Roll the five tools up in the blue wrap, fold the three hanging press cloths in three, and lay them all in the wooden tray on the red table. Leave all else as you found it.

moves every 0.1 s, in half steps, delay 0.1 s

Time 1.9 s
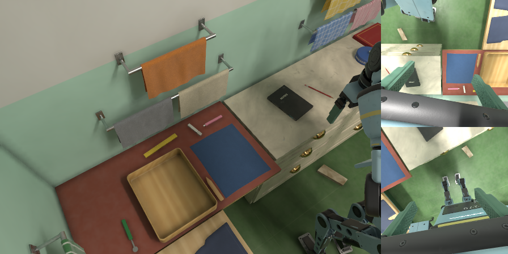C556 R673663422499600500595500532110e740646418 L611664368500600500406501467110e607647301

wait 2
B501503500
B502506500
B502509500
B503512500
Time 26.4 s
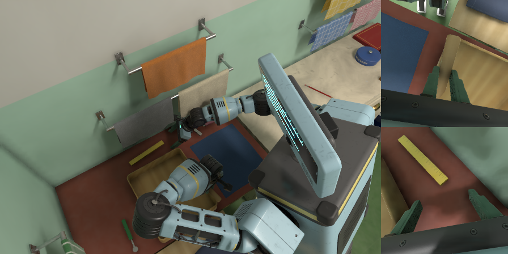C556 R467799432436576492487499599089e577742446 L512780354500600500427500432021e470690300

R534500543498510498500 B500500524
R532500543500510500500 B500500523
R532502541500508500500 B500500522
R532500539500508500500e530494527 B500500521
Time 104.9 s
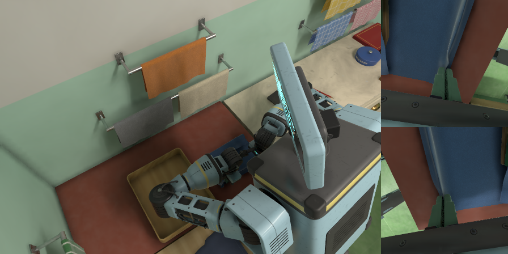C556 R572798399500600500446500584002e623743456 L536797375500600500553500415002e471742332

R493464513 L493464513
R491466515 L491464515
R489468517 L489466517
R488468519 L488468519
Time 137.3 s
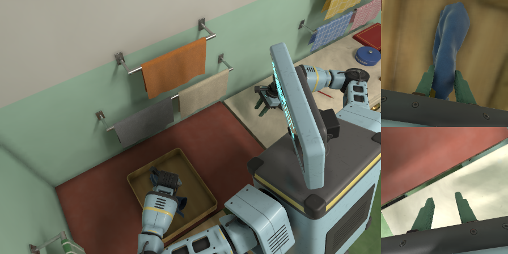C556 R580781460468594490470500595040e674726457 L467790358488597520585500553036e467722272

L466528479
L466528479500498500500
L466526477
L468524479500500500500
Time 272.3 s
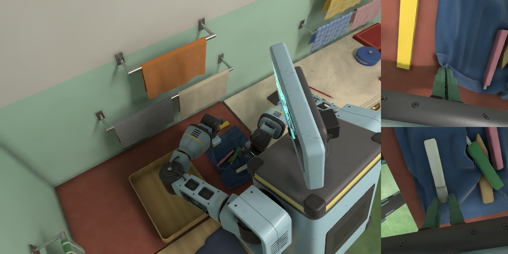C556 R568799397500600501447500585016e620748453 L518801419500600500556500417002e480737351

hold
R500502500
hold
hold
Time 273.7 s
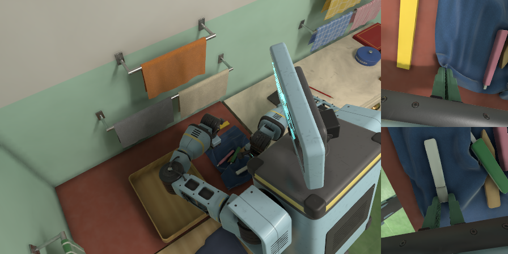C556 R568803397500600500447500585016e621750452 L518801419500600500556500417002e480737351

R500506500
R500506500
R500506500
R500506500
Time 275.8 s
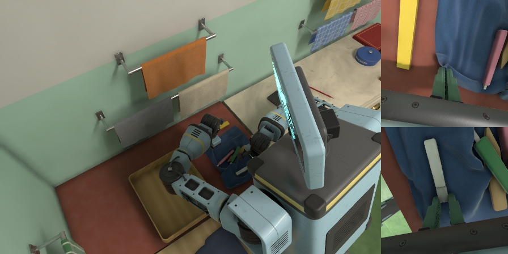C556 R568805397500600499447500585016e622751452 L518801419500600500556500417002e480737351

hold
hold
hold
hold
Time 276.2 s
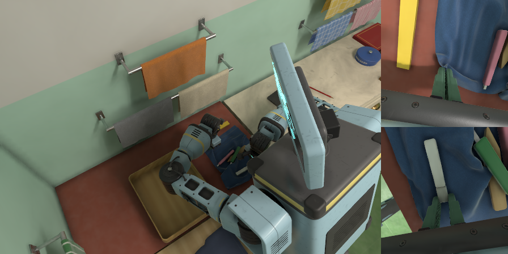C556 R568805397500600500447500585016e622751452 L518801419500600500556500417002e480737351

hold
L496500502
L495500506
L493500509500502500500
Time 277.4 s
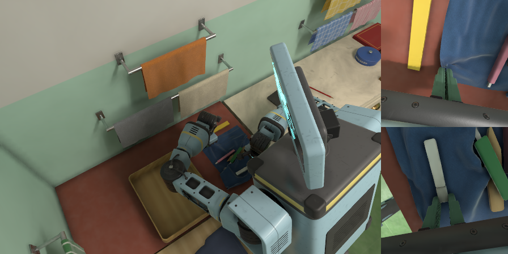C556 R568805397500600500447500585016e622751452 L514801423500600499554499416002e481737353

L491498509
L491500509
L493502509
L493500507500502500500
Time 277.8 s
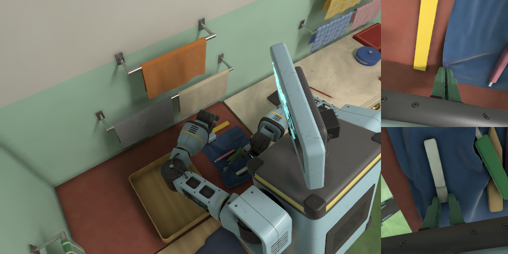C556 R568805397500600500447500585016e622751452 L512800425500600500554500416002e481736354

L494500505
hold
hold
hold
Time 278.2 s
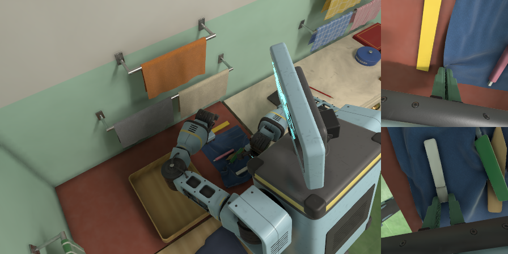C556 R568805397500600500447500585016e622751452 L511800426500600500553500415002e481736354

hold
hold
hold
hold
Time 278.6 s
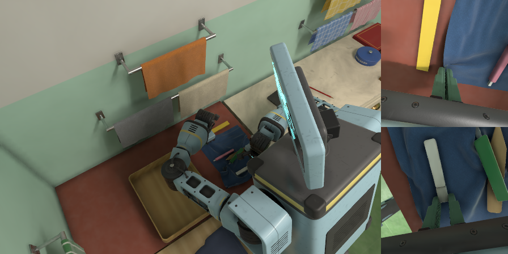C556 R568805397500600500447500585016e622751452 L511800426500600500553501415002e481736354

hold
hold
R500502500502498498510
R500500500502498498513
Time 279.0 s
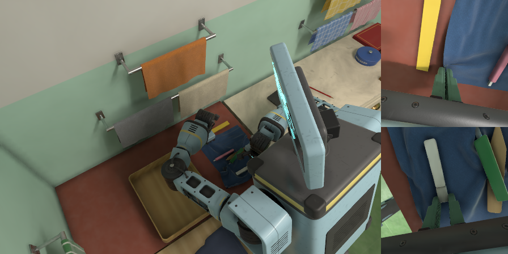C556 R568805397500600500447500585018e621751452 L511800426500600500553500415002e481736354

R500492500500498498500
R500480500500496500503
R498460502500494500500
R496444504500490500500
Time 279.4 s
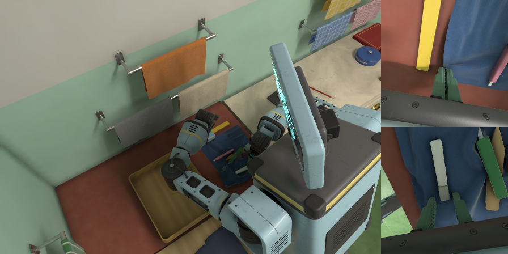C556 R568802397501600500445500584032e621750452 L511800426500600500553500415002e481736354

R493450511500486500500
R487466517500484500500
R480476530500482500500
R474480542500478500500
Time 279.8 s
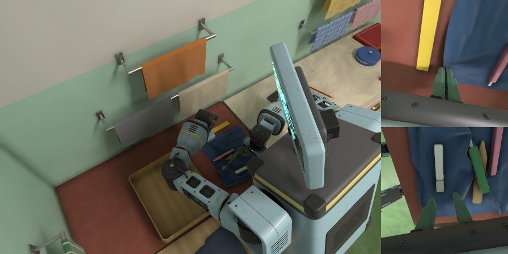C556 R565792401500600500435500576032e619743455 L511800426500600500553500415002e481736354

R466484553500474500500
R461488558500472500500
R466492549500476500500
R475498536500482500500
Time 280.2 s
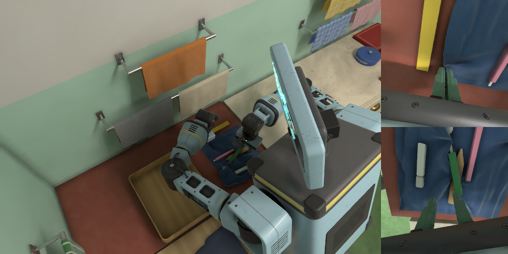C556 R558789413501600500421501562032e619737458 L511800426500600500553500415002e481736354

R488500519
R497500506500498500500
hold
hold
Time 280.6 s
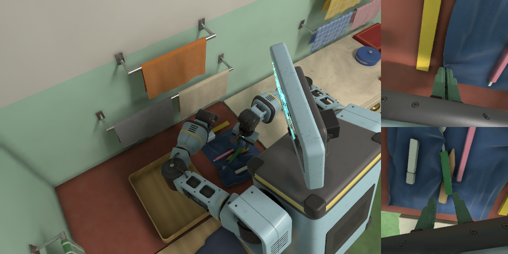C556 R556789415501600500419501558032e619736458 L511800426500600500553500415002e481736354

hold
hold
hold
hold
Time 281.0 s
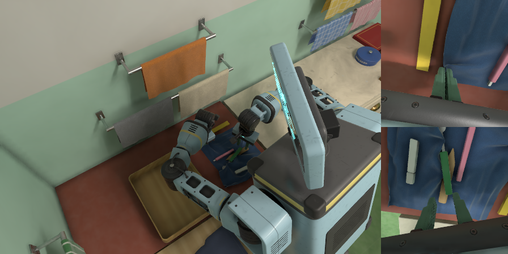C556 R556789415501600500419501558032e619736458 L511800426500600500553500415002e481736354

hold
hold
hold
hold
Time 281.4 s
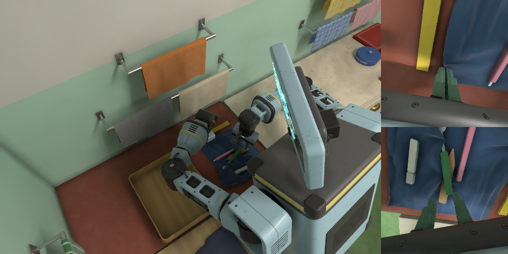C556 R556789415501600500419501558032e619736458 L511800426500600500553500415002e481736354

hold
hold
hold
hold
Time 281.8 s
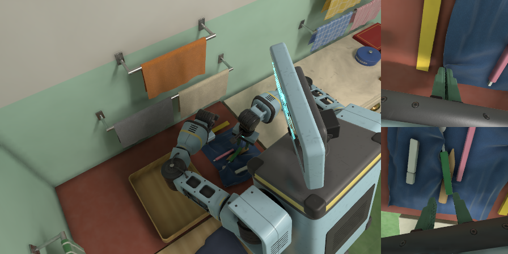C556 R556789415501600500419501558032e619736458 L511800426500600500553500415002e481736354

hold
hold
hold
hold
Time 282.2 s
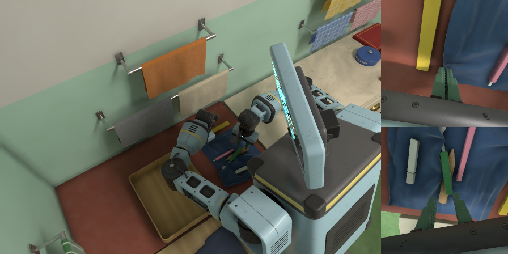C556 R556789415501600500419501558032e619736458 L511800426500600500553500415002e481736354

hold
hold
hold
hold
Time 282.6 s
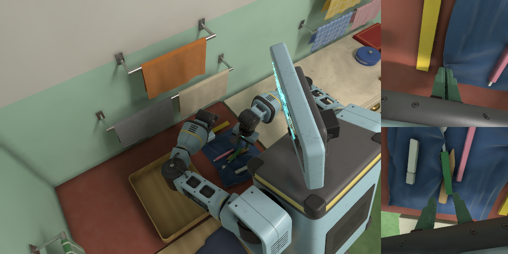C556 R556789415501600500419501558032e619736458 L511800426500600500553500415002e481736354

hold
hold
hold
hold
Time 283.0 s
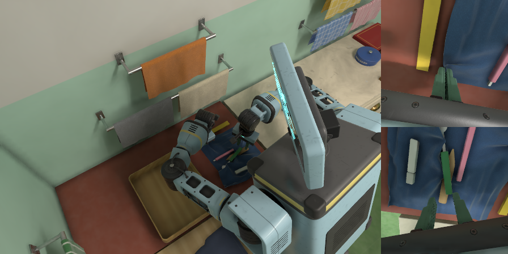C556 R556789415501600500419501558032e619736458 L511800426500600500553500415002e481736354

hold
hold
hold
hold
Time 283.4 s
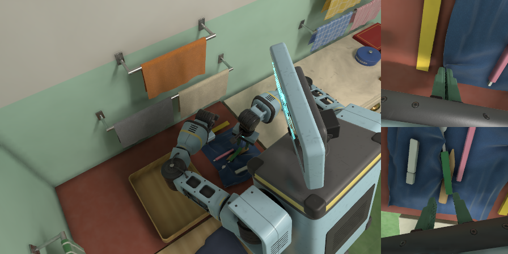C556 R556789415501600500419501558032e619736458 L511800426500600500553500415002e481736354

hold
hold
hold
hold
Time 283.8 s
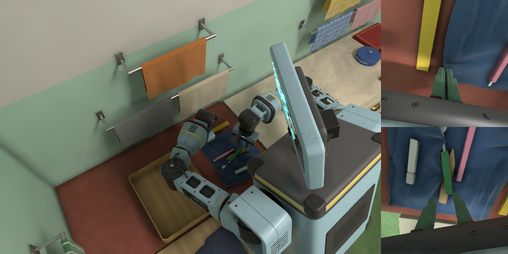C556 R556789415501600500419501558032e619736458 L511800426500600500553500415002e481736354

hold
hold
hold
hold
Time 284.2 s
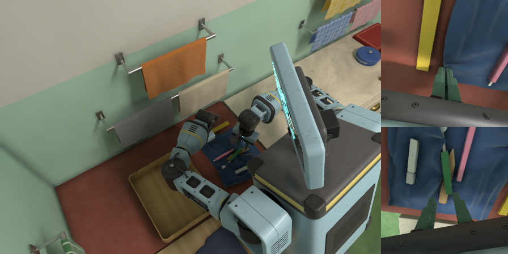C556 R556789415501600500419501558032e619736458 L511800426500600500553500415002e481736354

hold
hold
R498508502500504500500
R496518504500510500497
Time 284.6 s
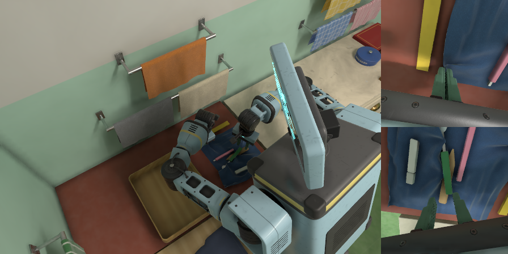C556 R556789415501600500420501559032e619737458 L511800426500600500553500415002e481736354

R494526505500512502500
R494530505502512502500
R496532502
R498532500500504500500
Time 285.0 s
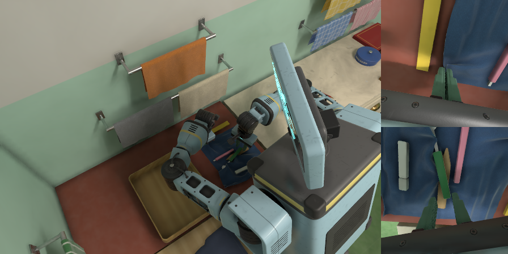C556 R555796416500600501424500566029e620740457 L511800426500600500553500415002e481736354

R500526500
R500518502
hold
R500502500
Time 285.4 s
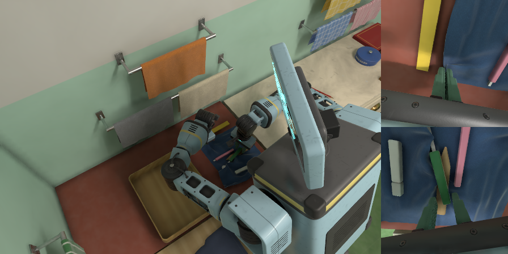C556 R555800416500600501425500566029e620742456 L511800426500600500553500415002e481736354

hold
hold
hold
hold
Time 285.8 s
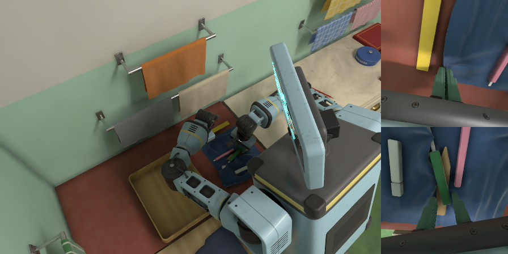C556 R555800416500600501425500566029e620742456 L511800426500600500553500415002e481736354

R500502500
R500504500
R500506500
R500506500
